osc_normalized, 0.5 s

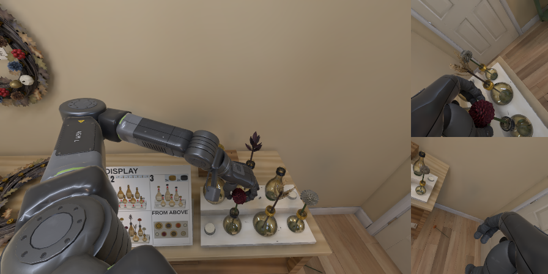R 346 -398 1265, 0 0 -100, 90 43 0, 43, tips 15 18 124, 24 76 126, 7 76 125, -10 40 66, -21 39 60. L 347 195 1038, 8 5 -100, -70 71 -3, 40, tips 15 -20 125, 24 -75 126, 6 -74 126, -10 -41 65, -22 -40 59. Base. Head 43 37. Camera 54 59 1494, 58 55 -60, 68 -73 0

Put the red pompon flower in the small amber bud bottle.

[0.000, 0.000, 0.000, 0.000, 0.000, 0.000, 0.10, 0.000, 0.000, 0.000, 0.000, 0.000, 0.000, 0.000, 0.000, 0.000, 0.000, 0.000, 0.000, 0.000, 0.000, 0.000, 0.006, 0.001, -0.024, 0.000, 0.000, 0.000, 0.22, 0.000, 0.000, 0.000, 0.000, 0.000, 0.000, 0.000, 0.000, 0.000, 0.000, 0.000, 0.000, 0.000, 0.000, 0.000, 0.000, 0.000, 0.000, 0.000, 0.000]
